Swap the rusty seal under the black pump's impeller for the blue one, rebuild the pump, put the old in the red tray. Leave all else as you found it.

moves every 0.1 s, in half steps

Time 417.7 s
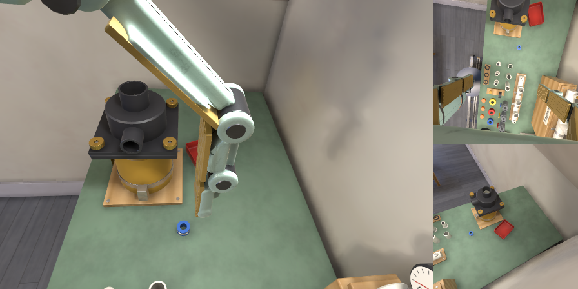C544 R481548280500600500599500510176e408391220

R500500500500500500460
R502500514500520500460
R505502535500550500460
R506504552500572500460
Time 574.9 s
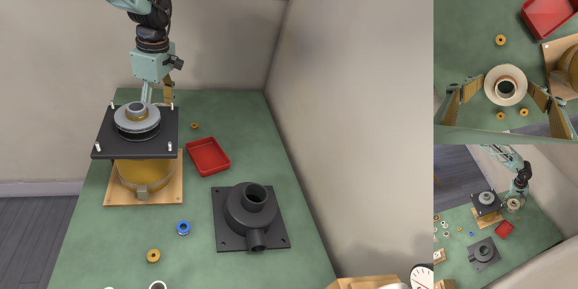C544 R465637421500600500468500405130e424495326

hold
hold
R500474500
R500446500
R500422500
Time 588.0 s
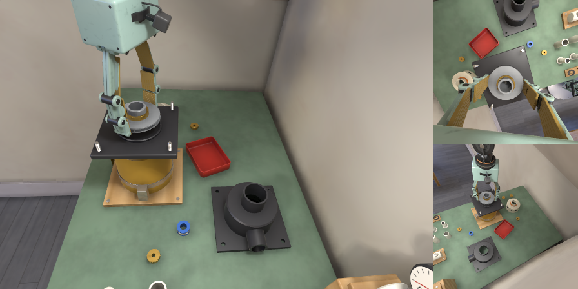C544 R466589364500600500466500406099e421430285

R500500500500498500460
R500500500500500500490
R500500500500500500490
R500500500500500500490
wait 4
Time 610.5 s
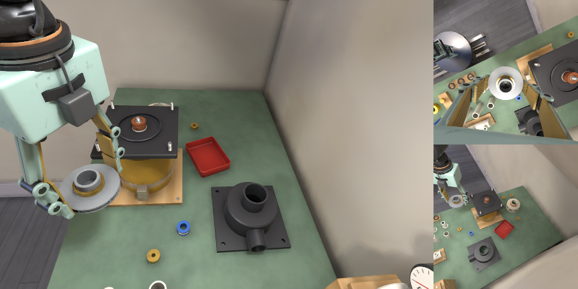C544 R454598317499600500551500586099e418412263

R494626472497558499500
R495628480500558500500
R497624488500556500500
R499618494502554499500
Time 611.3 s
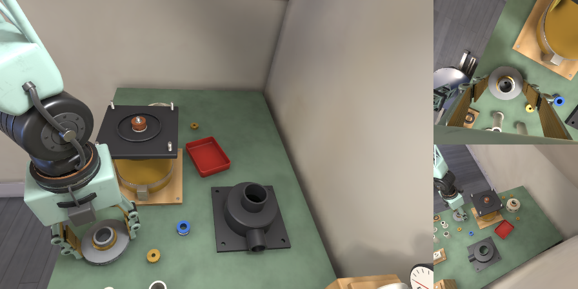C544 R453640313500600500590500543099e435441287

R500516500500500500500
hold
hold
hold
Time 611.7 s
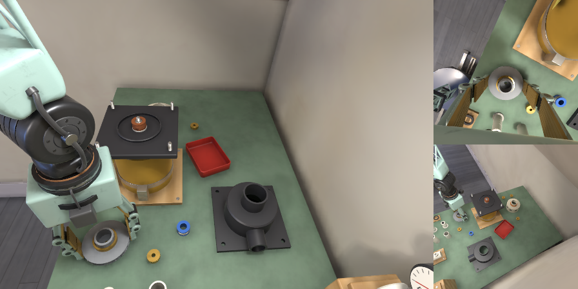C544 R453641313500600500590500543099e436442288

R500506500500500500519
hold
hold
hold
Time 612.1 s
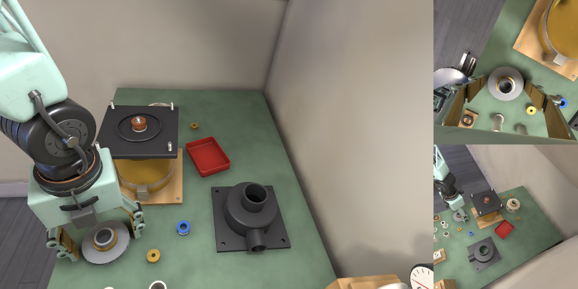C544 R453642313500600500590500543118e436443289

hold
hold
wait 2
R500474500
R500446500
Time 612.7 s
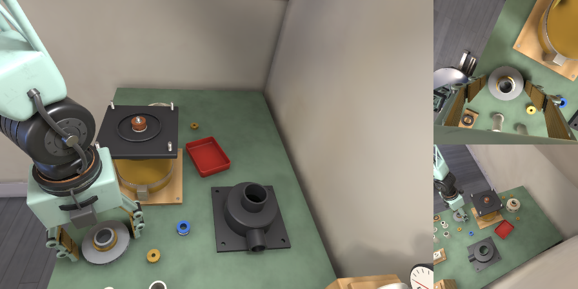C544 R453640313500600500590500543118e436442288

R500422500
R501416502500500500460
R502400505500500500460
R503382512500500500460
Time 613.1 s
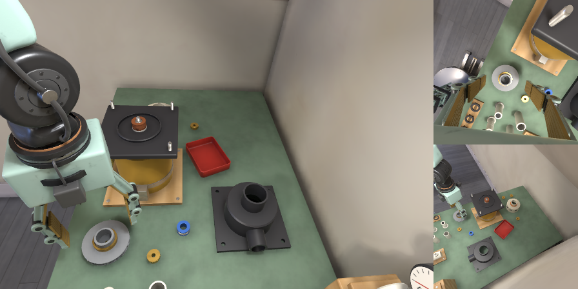C544 R453622314501600501590499543118e428428278

R507374525
R508374538496500502460
R514380555496500502460
R517392571498500501467
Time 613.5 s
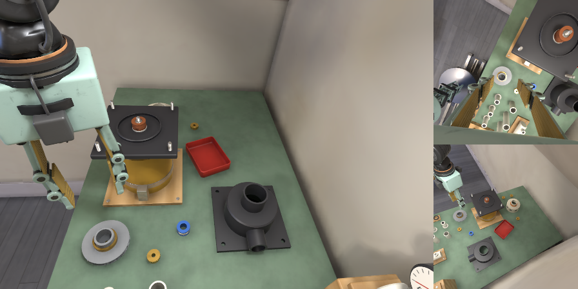C544 R455597321501600500590499543065e418414266

R522410593
R527428608
R531448622
R530466625
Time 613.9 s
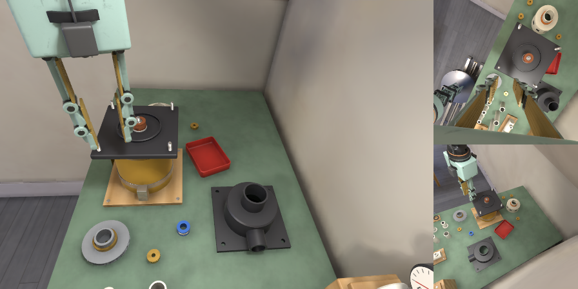C544 R461580341500600499590500543046e415415269

R527490619
R524512601
R516532570
R509544540
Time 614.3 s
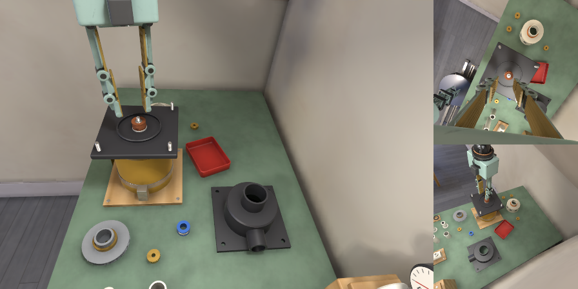C544 R465580360500600498590501543046e419425281

R506534517
hold
hold
hold
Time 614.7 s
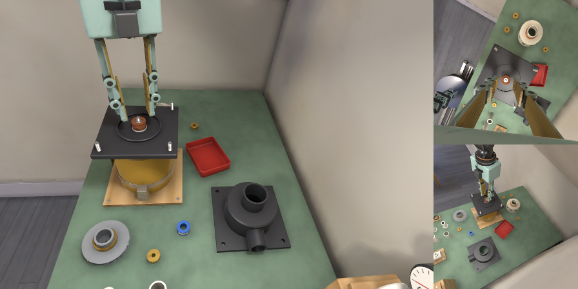C544 R466585364500600500590500543046e420428283

R500502500
hold
hold
R500520500
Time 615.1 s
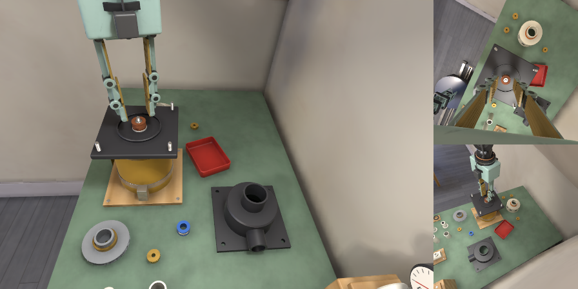C544 R466585364500600500590500543046e420427283

R500538500
R501544502
R501532502
R500516500
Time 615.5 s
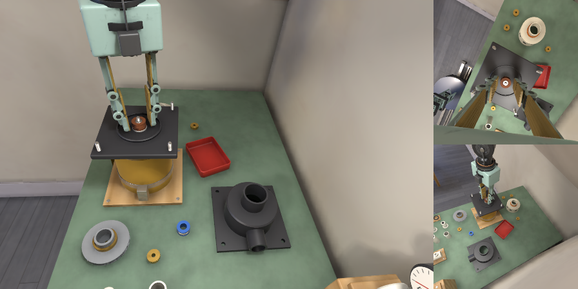C544 R466593364500600500590500543046e421431286

hold
hold
hold
R500502500500500500460
R499500498500500500460
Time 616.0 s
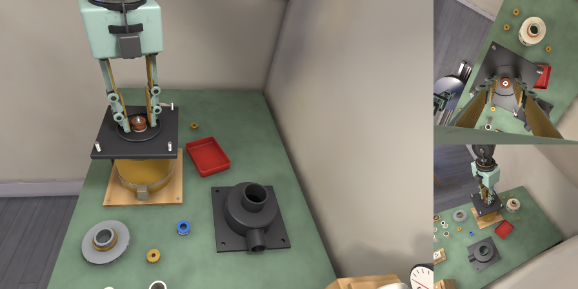C544 R466593364500600500590500543046e422431286

R500500500500500500460
hold
R500500500500500500464
hold
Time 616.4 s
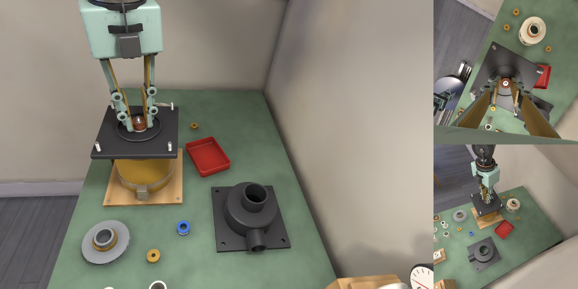C544 R466593364500600500590500543030e422431286

hold
hold
R500492500
R500482500
R500472500
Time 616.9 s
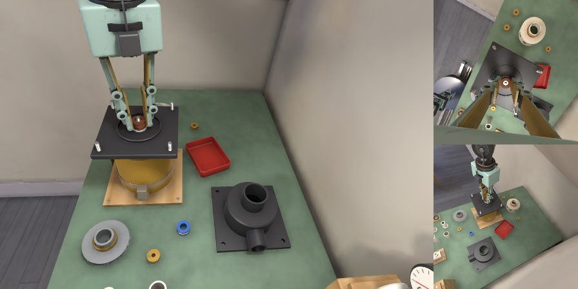C544 R466592364500600500590500543030e421431285

R500466500
R500462500
R503458501
R514456502500502500500
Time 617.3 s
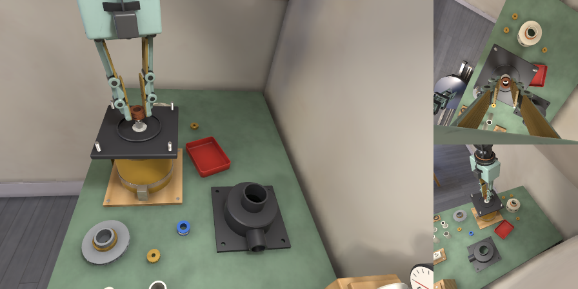C544 R466585364501600500590499543030e420427283

R536462506499506503500
R568480509499508503500
R594506514498508501500
R614532519500510500500
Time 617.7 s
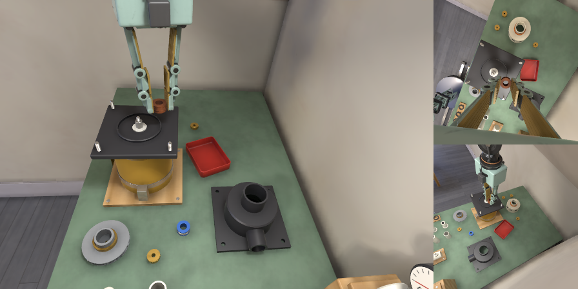C544 R481581366499600499593501538030e426431283

R624546521502512499500
R625554520503512497500
R623560519503512497500
R618564519502512495500
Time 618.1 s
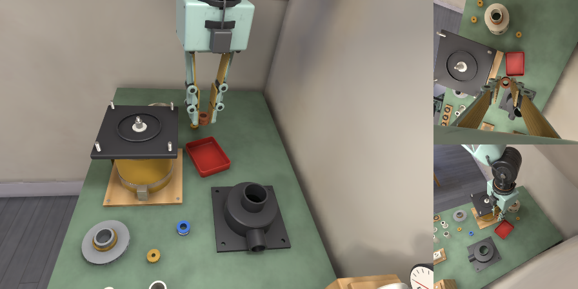C544 R506591370498600499596503529030e443448288

R619570516504512494500
R613576517504512494500
R609582517504512494500
R600594516502512495500
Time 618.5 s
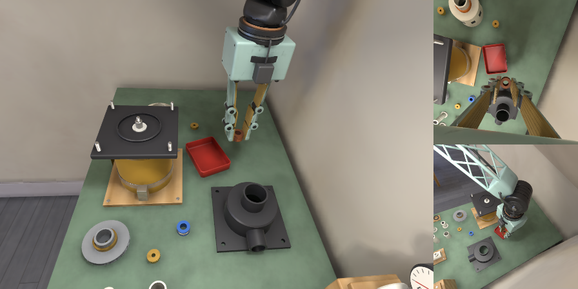C544 R529607373498600499598502521030e458469293

R591602516503510497500
R576614512503510497500
R557616509504510494500
R534606507504510494500
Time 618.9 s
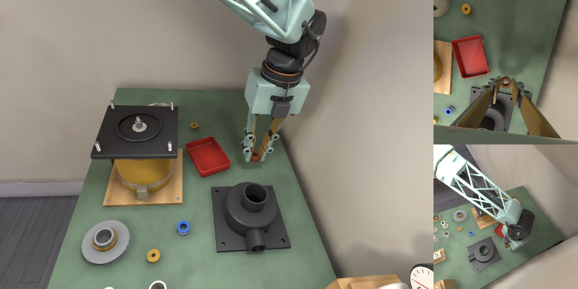C544 R543629375498600499599502514030e470495297

R515586504
R505562502503504497500
R500542500
R498522501
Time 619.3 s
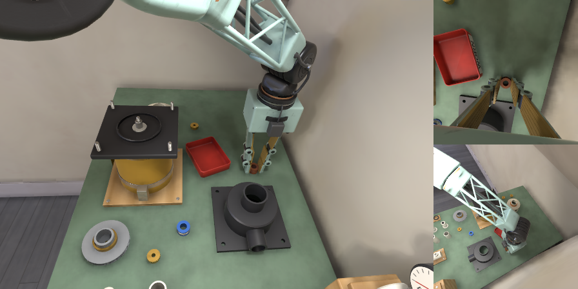C544 R544640375500600500599500511030e472503298

hold
hold
R500506500500500500516
hold
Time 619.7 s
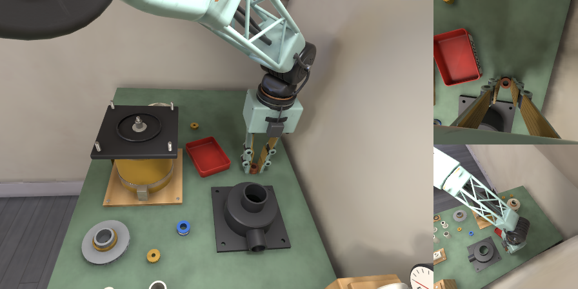C544 R544640375500600500599500511030e472503298

hold
hold
hold
hold
hold
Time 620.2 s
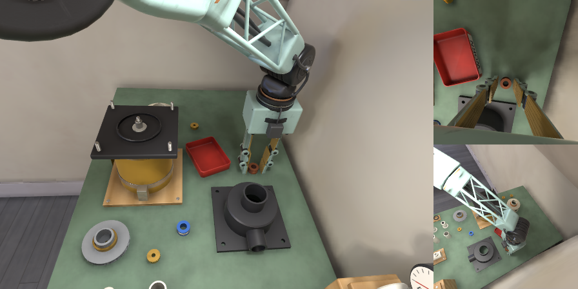C544 R544641375500600500599500511046e472503298

hold
R500476500
R497450499500498500500
R491422491500496500500
R480418480500494500500
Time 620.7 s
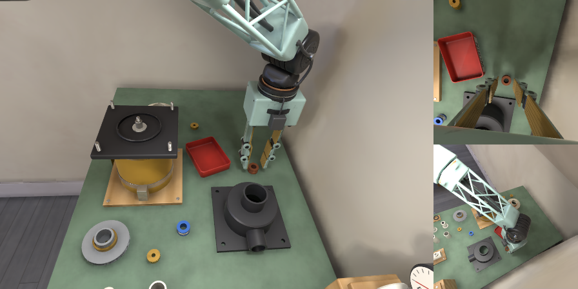C544 R543632374500600500599500513046e470496297

R465422461498492501500
R446430443498490501500
R431450426498490501500
R422462415499490503500
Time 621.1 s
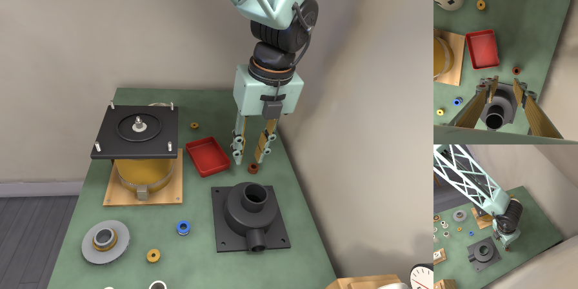C544 R534618364502600501598498519046e463471290

R418476410497490503500
R416486411495490504500
R413496410495490504500
R415504409495490504500
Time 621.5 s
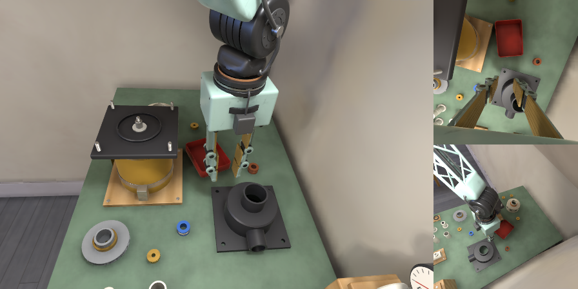C544 R516615346502600502597498526046e455450281

R418518410
R422530415
R432552427
R448566442
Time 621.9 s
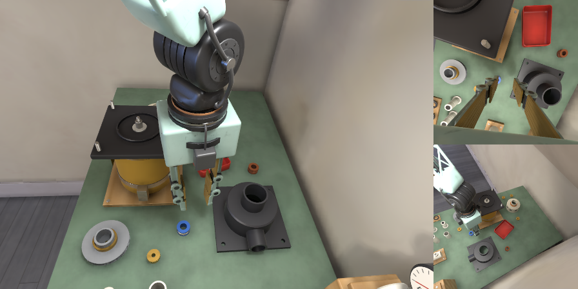C544 R502619330502600502596498528046e450441276

R467566466
R483556481
R495534494
R499516498
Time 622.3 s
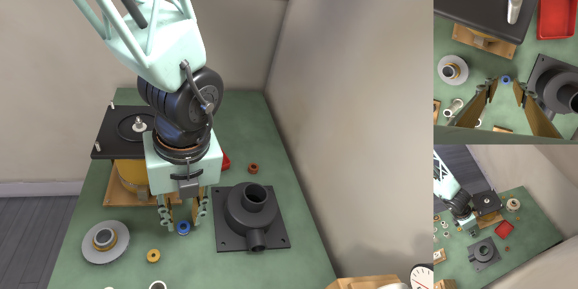C544 R496632324500600501596499528046e453446278

hold
hold
hold
R500520500
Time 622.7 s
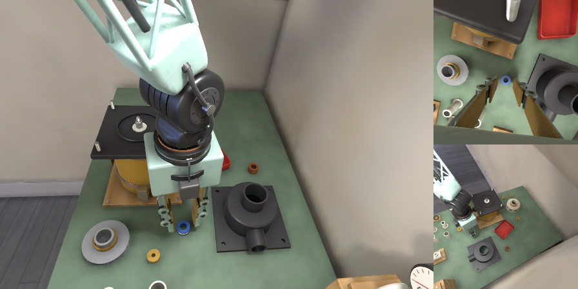C544 R496632324500600500596500528046e453447279

R500536500
R502544499
R500532500
R500518500
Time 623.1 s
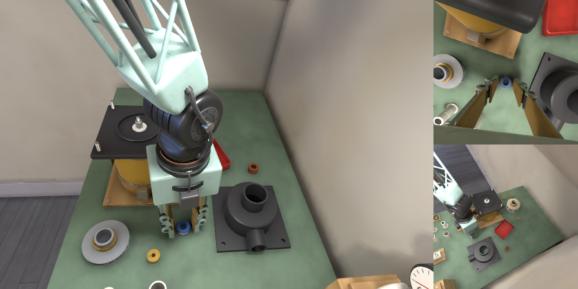C544 R496640324500600500596500528046e456452281

hold
hold
hold
hold
R500500500500500500460
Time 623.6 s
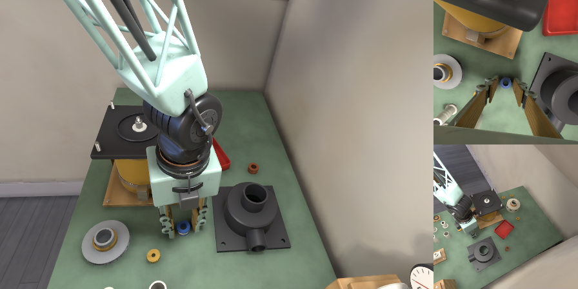C544 R496640324500600500596500528046e456453282

R500500500500500500460
R500500500500500500460
R500500500500500500460
R500500500500500500468
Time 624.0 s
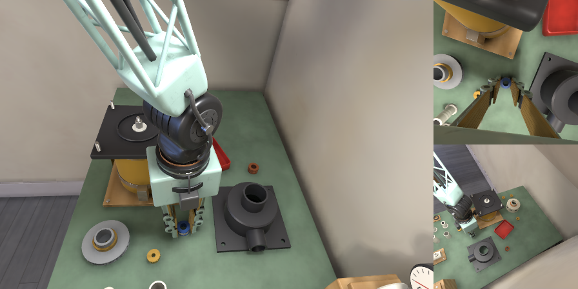C544 R496640324500600500596500528031e456453282

hold
hold
hold
R500476500
R500448500
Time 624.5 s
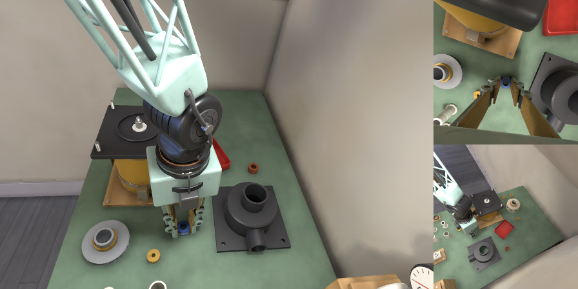C544 R496639324500600500596500528030e456452281

R498412501
R495396504
R492382510
R488378517
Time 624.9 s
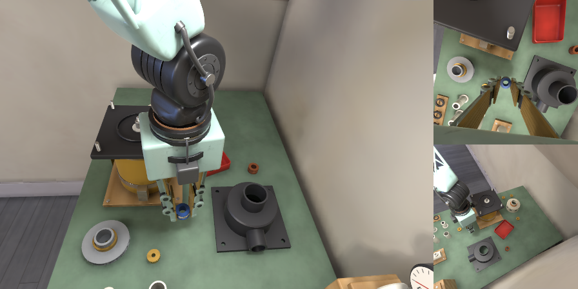C544 R495618325501600501596499528030e448438274

R482378523
R476378530
R468388545
R456398557
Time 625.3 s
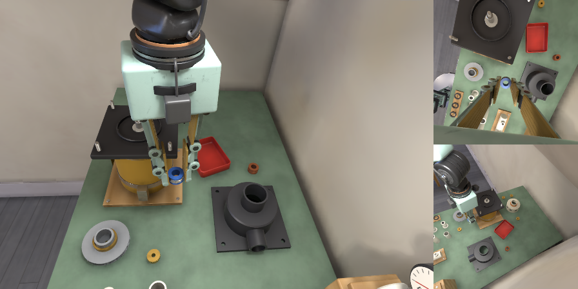C544 R490594331501600501596499528030e436425268

R444418576
R436438586
R430460597
R426474599
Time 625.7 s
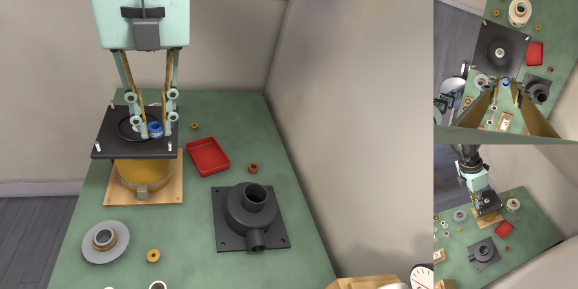C544 R478580348501600499596500528030e425422272

R433492590
R445508573
R466528546
R482538523
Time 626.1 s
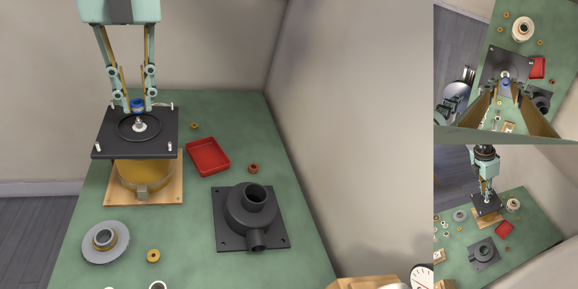C544 R467580363501600499596500528030e419426281

R494528507
R500512500
hold
hold
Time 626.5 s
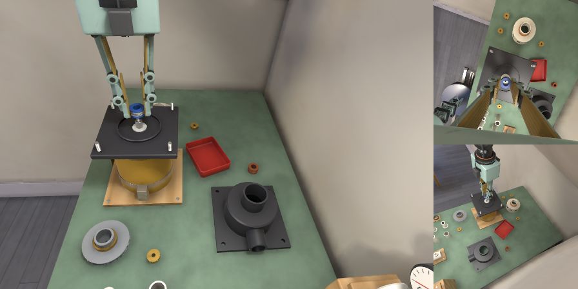C544 R466584364500600500596500528030e420427282

R499510498
R499520498
R500524500
R500520500
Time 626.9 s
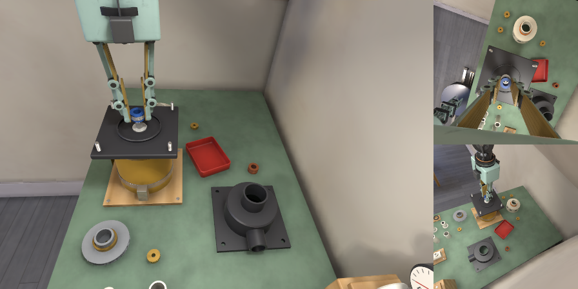C544 R466587363500600500596500528030e421429284

R500518500
R500518500
hold
hold
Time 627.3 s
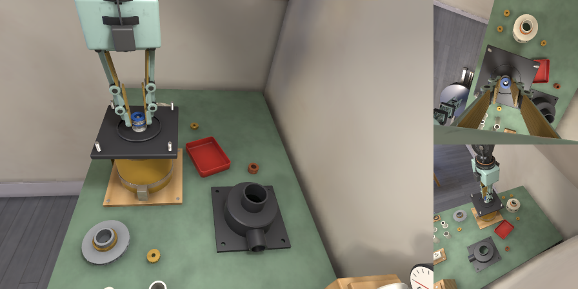C544 R466590363500600500596500528030e421430285

hold
R500512500
R500518500
R500524500
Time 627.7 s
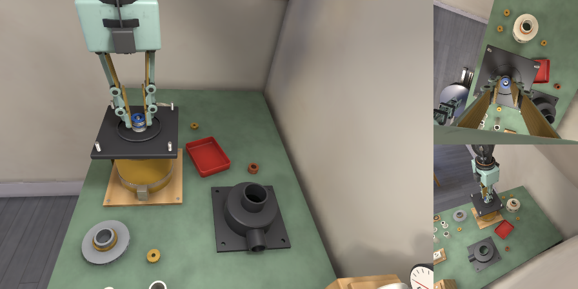C544 R466591364500600500596500528030e421430285

R500524500
R500528500
R500528500
R500524500
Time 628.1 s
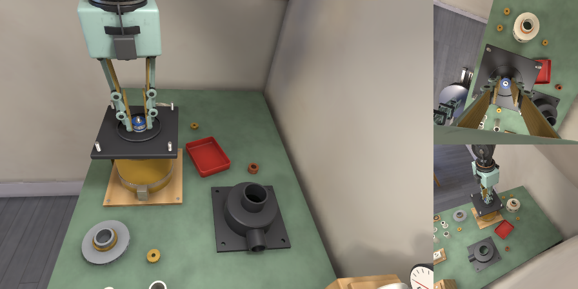C544 R466593364500600500596500529030e422432286

hold
hold
R499508498
R499500498
R499498498
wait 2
R500498500500500500515
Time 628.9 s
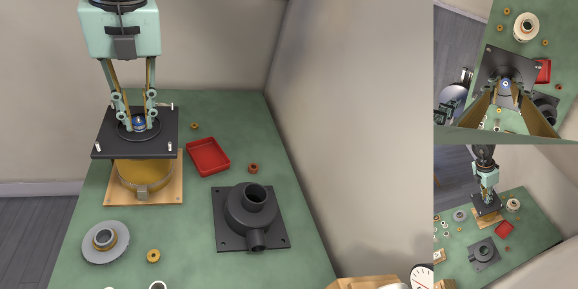C544 R466593364500600500596500528030e422431286

hold
hold
hold
hold
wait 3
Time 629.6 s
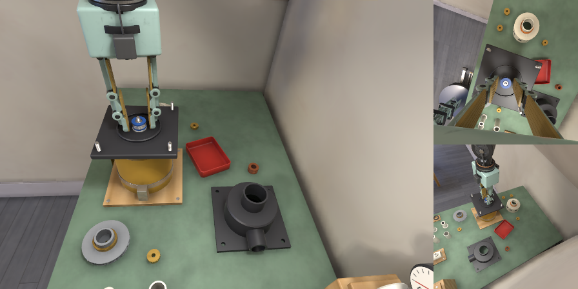C544 R466593364500600500596500529046e422431286

R500476500
R499450498500500500540
R496430486500500500540
R493434470498500501540
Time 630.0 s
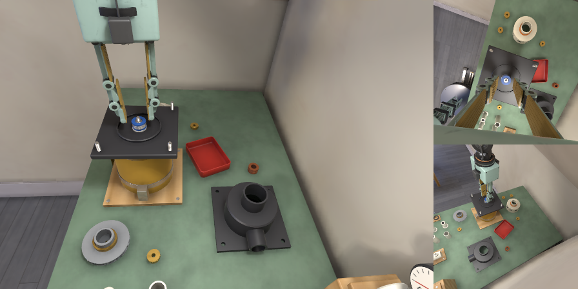C544 R466587363500600501596500529046e420427282

R488454444498500501540
R481478419500500500540
R474506398500500500540
R472526390498500501527
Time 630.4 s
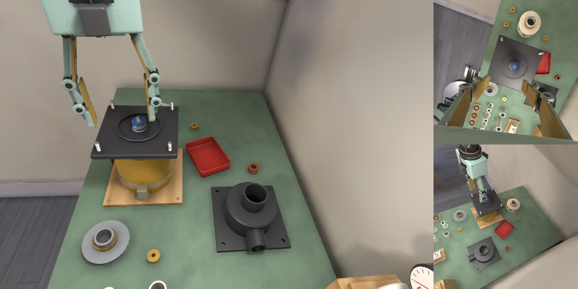C544 R463579350501600501596499529099e416416271

R474548389
R477560396
R478576407
R479588419
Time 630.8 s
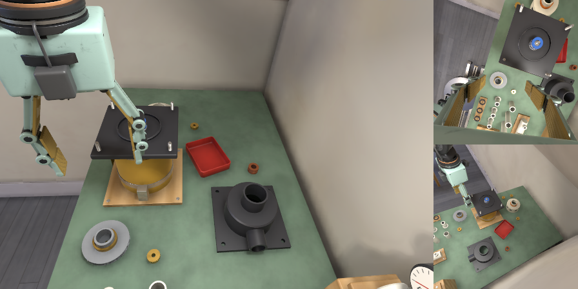C544 R457591326501600502596499529118e417413265

R483604433
R488610448
R491612467
R495606478
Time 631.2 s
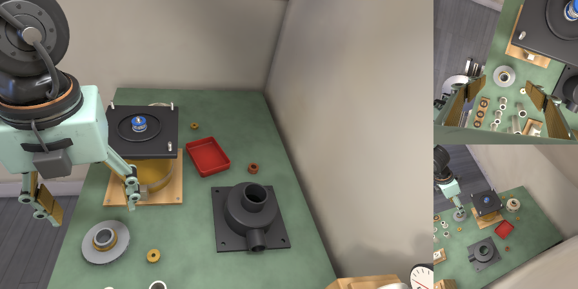C544 R454613315500600501596500529118e425422273

R497586488
R499560494
R499530498
R500512500
